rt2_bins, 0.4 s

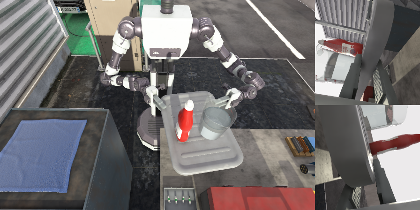R 483 -2 1130, 82 57 2, -2 -1 100, 23. L 447 243 1131, 40 -92 0, 3 1 -100, 23. Camera 932 -44 1753, -61 1 -79, -1 100 1

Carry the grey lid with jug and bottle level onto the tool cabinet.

0 145 63 140 128 130 132 254 142 61 139 128 128 131 255
